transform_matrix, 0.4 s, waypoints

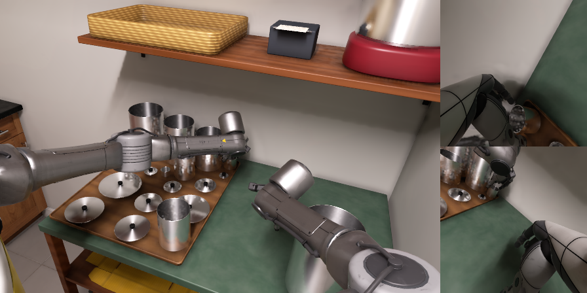R 738 31 104, 1 0 -100, 82 57 1, 57, tips 10 1 134, 16 101 135, 7 47 80, -11 43 71. L 887 377 62, -8 34 -94, -98 -22 0, 43, tips 12 -10 134, 16 -92 135, 7 -47 81, -11 -43 71. Base. Camera 153 -344 733, 58 62 -52, 75 -66 5
right matrix: -0.573 0.819 0.008 0.738 0.819 0.573 0.003 0.031 -0.002 0.008 -1.000 0.104; gripper: 0.057; thumb: 0.010 0.001 0.134; index: 0.016 0.101 0.135; middle: 0.007 0.047 0.080; ring: -0.011 0.043 0.071
left matrix: 0.208 -0.975 -0.077 0.887 -0.915 -0.222 0.337 0.377 -0.346 0.001 -0.938 0.062; gripper: 0.043; thumb: 0.012 -0.010 0.134; index: 0.016 -0.092 0.135; middle: 0.007 -0.047 0.081; ring: -0.011 -0.043 0.071
base: 0.000 0.000 0.000

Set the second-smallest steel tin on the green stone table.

right matrix: -0.573 0.819 0.008 0.738 0.819 0.573 0.002 0.031 -0.003 0.007 -1.000 0.104; gripper: 0.058; thumb: 0.010 0.000 0.134; index: 0.016 0.102 0.135; ring: -0.011 0.043 0.072
left matrix: 0.208 -0.975 -0.076 0.886 -0.915 -0.221 0.338 0.376 -0.346 -0.001 -0.938 0.050; middle: 0.006 -0.047 0.081
